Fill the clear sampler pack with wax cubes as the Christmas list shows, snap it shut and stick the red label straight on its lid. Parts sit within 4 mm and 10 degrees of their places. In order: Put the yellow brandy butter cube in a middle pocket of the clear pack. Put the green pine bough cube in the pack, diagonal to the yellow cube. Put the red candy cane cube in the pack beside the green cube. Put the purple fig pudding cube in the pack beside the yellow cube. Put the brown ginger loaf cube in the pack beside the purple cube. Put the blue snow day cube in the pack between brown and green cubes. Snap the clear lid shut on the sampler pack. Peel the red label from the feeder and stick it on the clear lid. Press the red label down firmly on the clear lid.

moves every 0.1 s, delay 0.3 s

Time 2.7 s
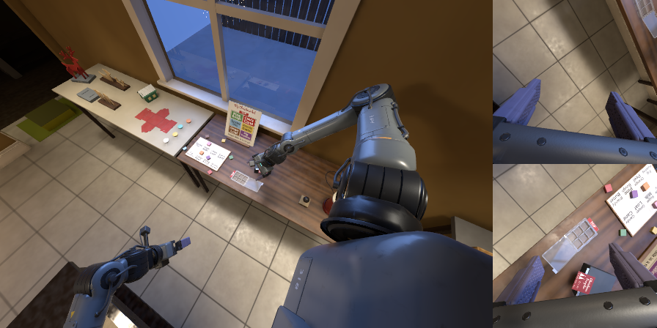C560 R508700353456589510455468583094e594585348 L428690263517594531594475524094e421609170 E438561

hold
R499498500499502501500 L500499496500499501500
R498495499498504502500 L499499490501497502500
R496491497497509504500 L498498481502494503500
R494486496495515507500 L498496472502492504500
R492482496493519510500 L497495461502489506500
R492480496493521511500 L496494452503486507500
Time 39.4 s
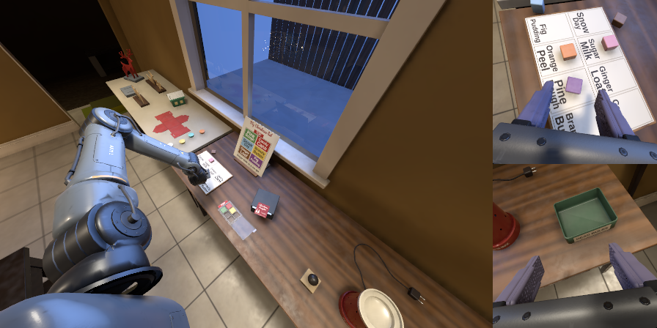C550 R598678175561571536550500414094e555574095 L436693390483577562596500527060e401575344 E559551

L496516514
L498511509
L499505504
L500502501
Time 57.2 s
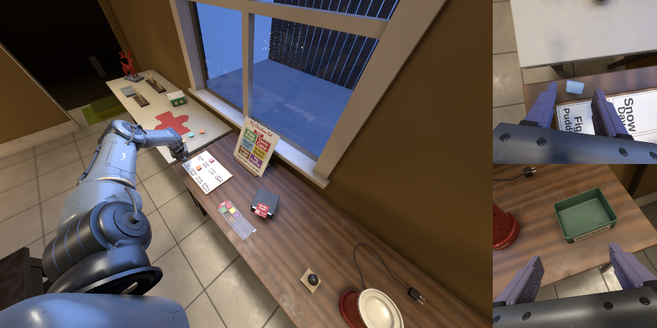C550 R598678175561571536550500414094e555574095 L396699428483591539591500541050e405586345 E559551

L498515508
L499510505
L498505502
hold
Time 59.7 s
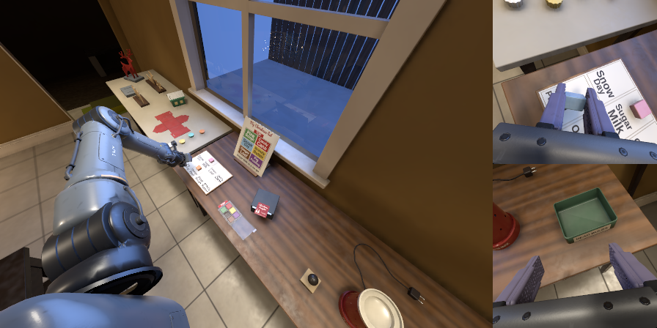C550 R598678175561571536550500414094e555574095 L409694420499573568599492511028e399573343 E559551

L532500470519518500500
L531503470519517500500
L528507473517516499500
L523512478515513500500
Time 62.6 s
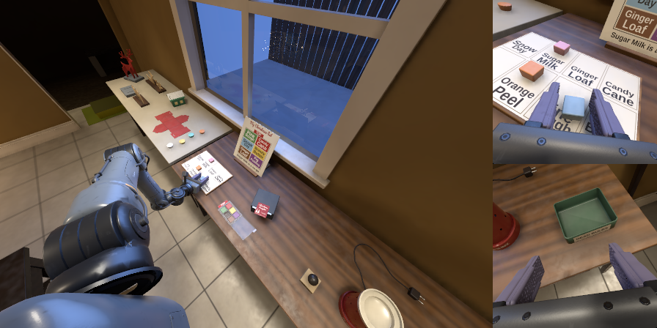C550 R598678175561571536550500414094e555574095 L436702393539545580590500456044e401595340 E559551

L499499498487501506500
L498499498492500504500
L499500499496500502500
hold
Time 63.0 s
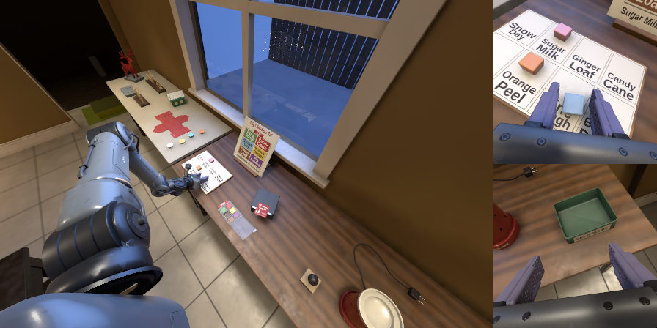C550 R598678175561571536550500414094e555574095 L436702392534564569590500456044e400583342 E559551

hold
L500500500500500500481
hold
hold
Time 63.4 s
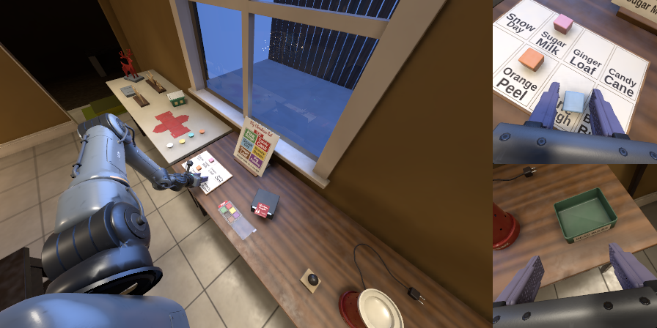C550 R598678175561571536550500414094e555574095 L435702392532571563589500455044e399578342 E559551

hold
hold
hold
hold
hold
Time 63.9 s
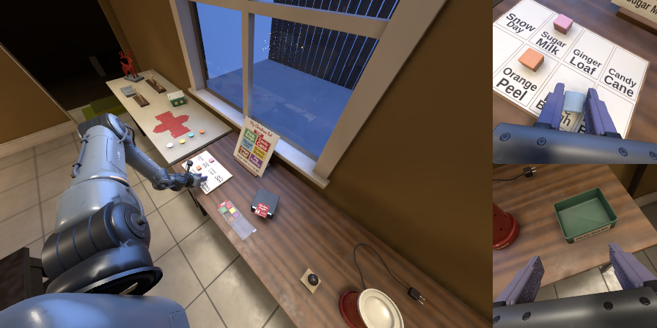C550 R598678175561571536550500414094e555574095 L435702392532571563589500455028e399578342 E559551

L500494500
L501487498
L507479490500502500500
L516476479500505500500
L525481467500507500500
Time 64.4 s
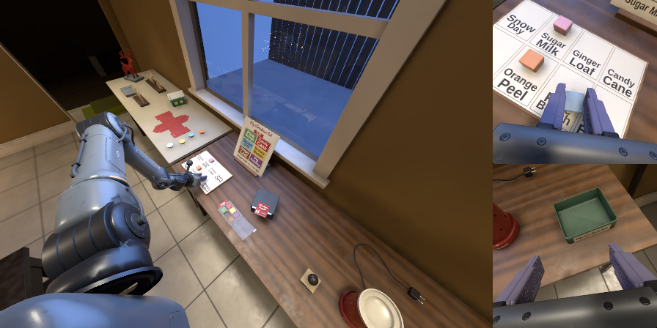C550 R598678175561571536550500414094e555574095 L436700392532571563589500455028e399577342 E559551

L532488458500509500500
L536493453500510500500
L536496452500510500500
L536499452500510500500
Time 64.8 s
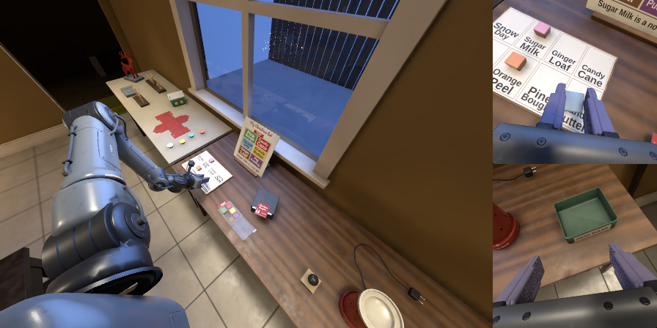C550 R598678175561571536550500414094e555574095 L446691378538571560584500446028e398569342 E559551

L536501452500510500500
L536503452500510499500
L535505454500510499500
L529510460500508500500
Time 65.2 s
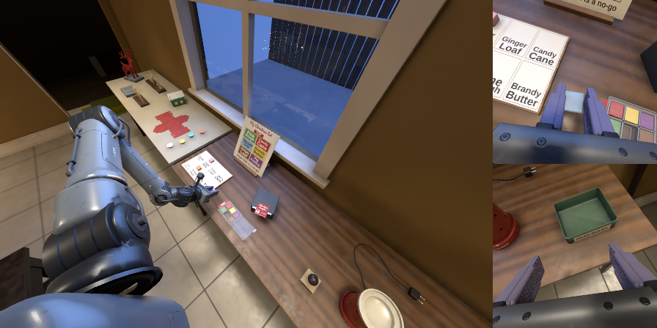C550 R598678175561571536550500414094e555574095 L460690359545571554577500436028e398572342 E559551

L523514468500507500500
L514515481
L505513493500502500500
L501508499
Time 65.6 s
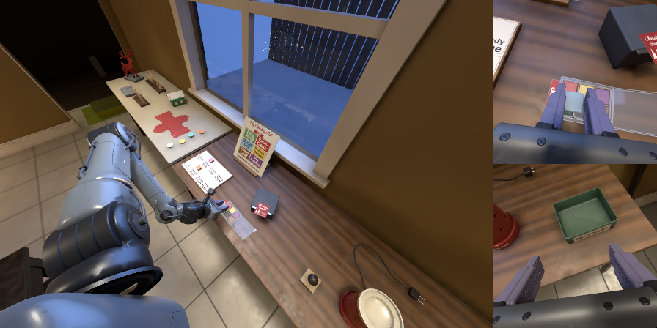C550 R598678175561571535550500414094e555574095 L475694339553571547566500425028e401589342 E559551

hold
hold
hold
L499503500
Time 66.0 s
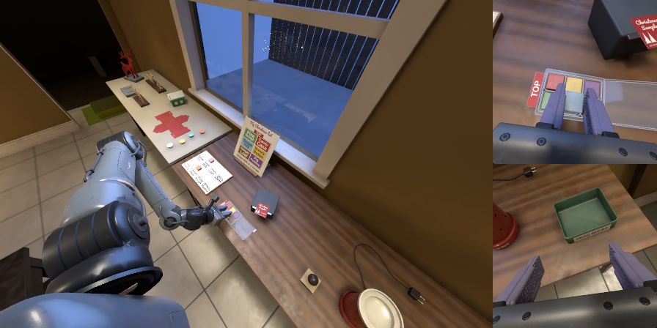C550 R598678175561571536550500414094e555574095 L477698337554571546565500424028e402593341 E559551

L499505500
L500507500
L500508500
L500507500
L500506500500499500510
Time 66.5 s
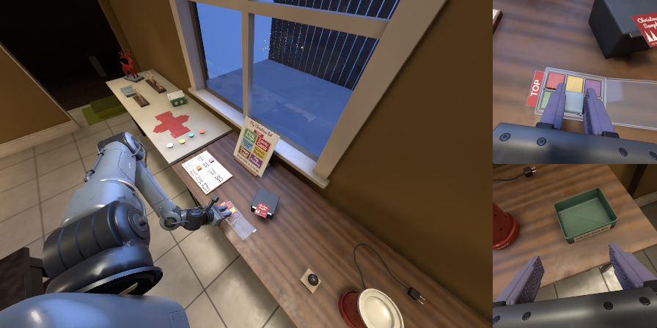C550 R598678175561571536550500414094e555574095 L476699337554571546565500424028e402594341 E559551

L500504500
hold
hold
hold
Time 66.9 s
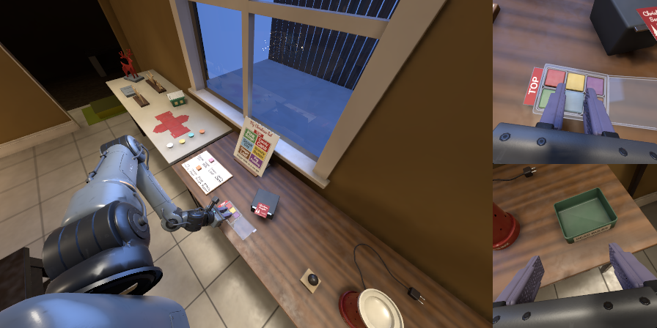C550 R598678175561571536550500414094e555574095 L477702337553571546566500424028e402597340 E559551

hold
hold
hold
L499494499
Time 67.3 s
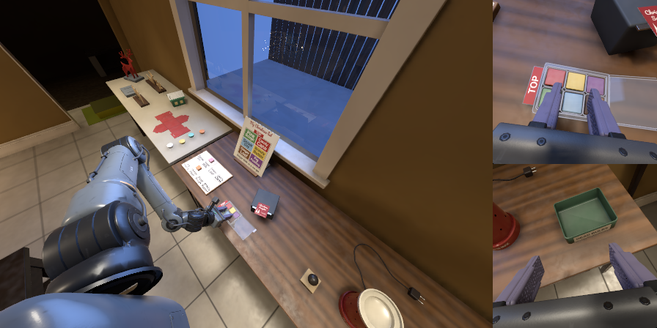C550 R598678175561571536550500414094e555574095 L476702337553571546566500425038e402597340 E559551

L498487497500500500481
L499480489
L502477478500501500462
L508487463e504520495
L514501452e510547487
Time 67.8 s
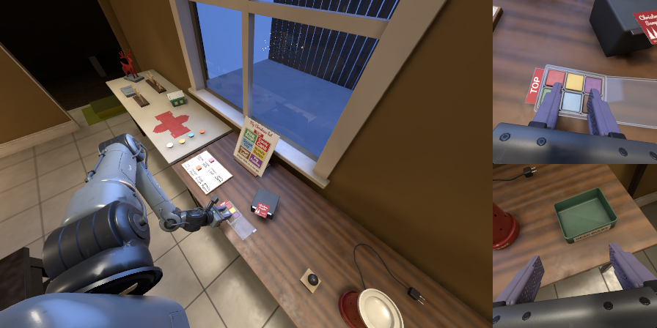C550 R598678175561571536550500414094e555574095 L476699336553571547566500425038e402595341 E559551

L519509446
L518512447e506563466
L515514454e499554460
L511514463e495542459
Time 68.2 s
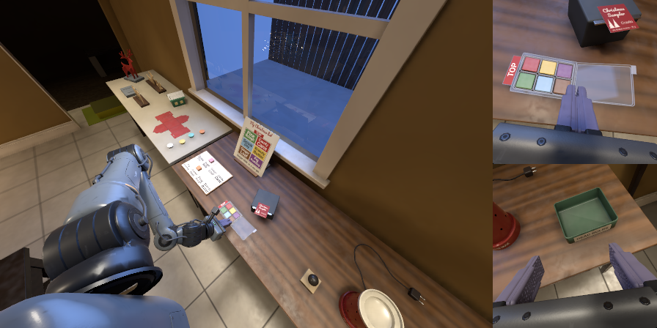C550 R598678175561571536550500414094e555574095 L480695318554571546565500424000e403604338 E559551

L508510475e495527469
L505506485e497515482
L503503494e498506492
hold
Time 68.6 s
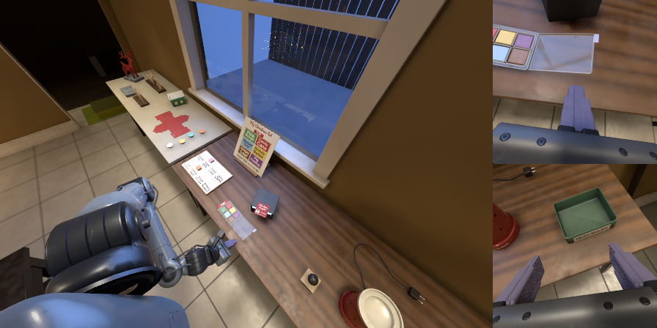C550 R598678174561571535550500414094e555574095 L487701298553571546565500424000e404630319 E559551

L500500500
hold
L500501500
L503504503e498500499
L507508506e496501497
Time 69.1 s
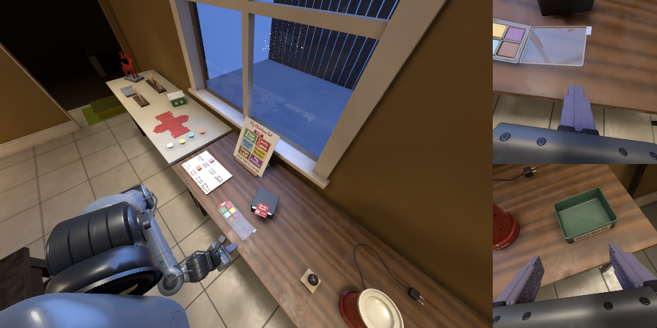C550 R598678175561571536550500414094e555574095 L487702297553571546565500424000e403632316 E559551

L510510509e500501499
L513510511
L513504512
L510496510
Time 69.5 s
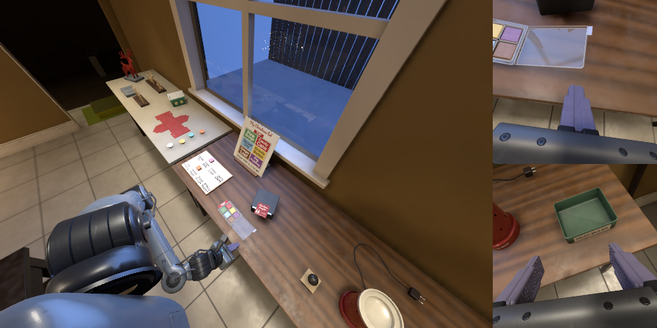C550 R598678175561571536550500414094e555574095 L489704299553571546565500424000e402632315 E559551

L504485508499499500500
L499476507
L493473509500500500500
L491473511
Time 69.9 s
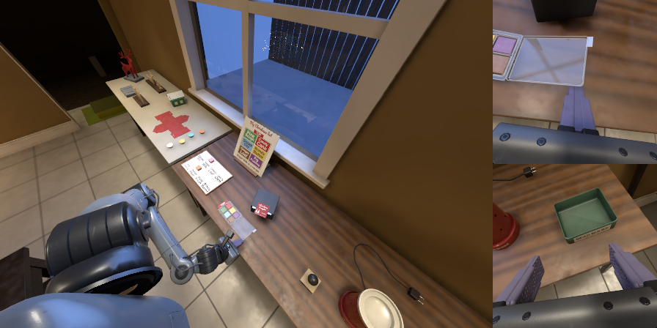C550 R598678175561571536550500414094e555574095 L494703304553571546566500425000e404630318 E559551

L489476514
L487479516
L486482518
L486484521
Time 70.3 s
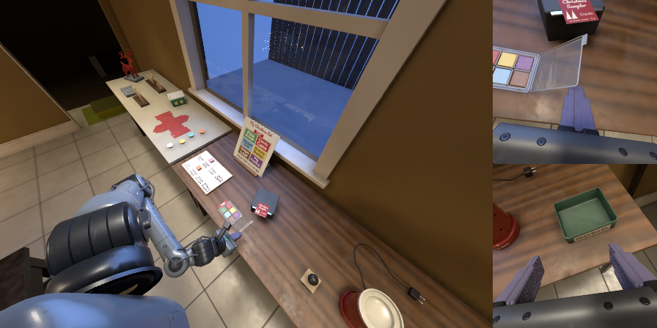C550 R598678175561571536550500414094e555574095 L491693308553571546566500424000e402625323 E559551

L487487524
L488489525
L489492526
L489496527
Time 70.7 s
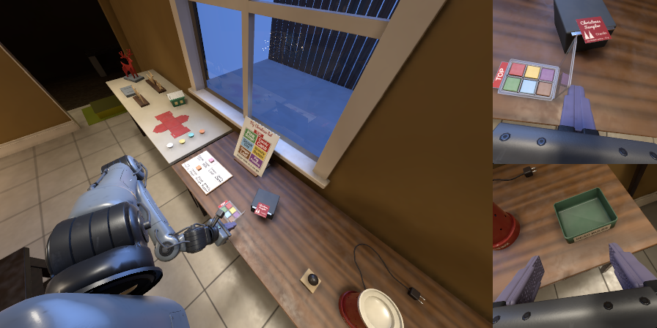C550 R598678175561571536550500414094e555573095 L485685316553571546566500424000e398610331 E559551

L489500528
L489504528
L489508526
L489512523
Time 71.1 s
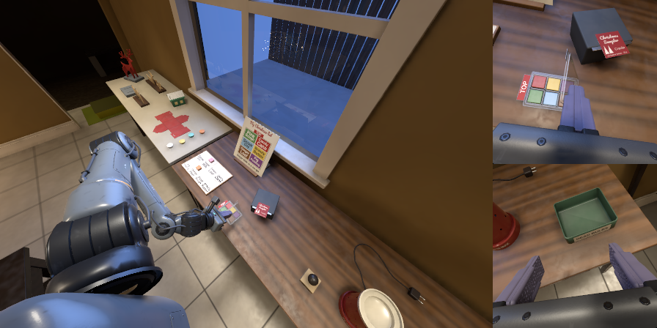C550 R598678175561571536550500414094e555574095 L480682328553571546566500424000e398592339 E559551

L490515519
L491517515
L494516510
L495514506
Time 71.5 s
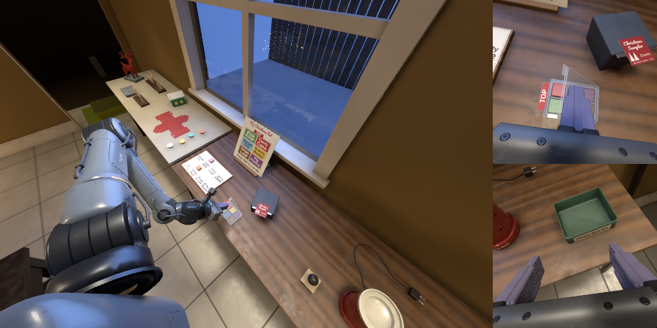C550 R598678175561571536550500414094e555574095 L475686339553571546565500424000e399582342 E559551

L496513505
L496514504
L498514502
L498513501
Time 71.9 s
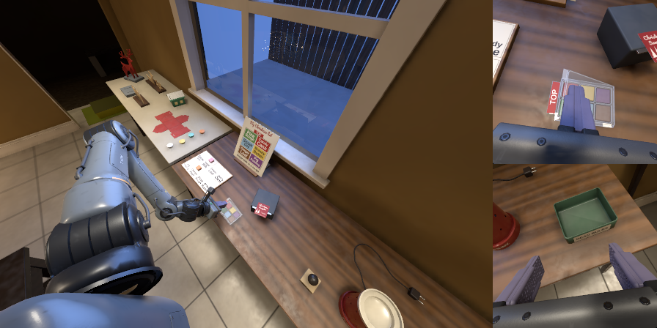C550 R598678175561571536550500414094e555574095 L472693343553571546565500424000e399584342 E559551

L499512501
L499511501
L500510501
L500509500
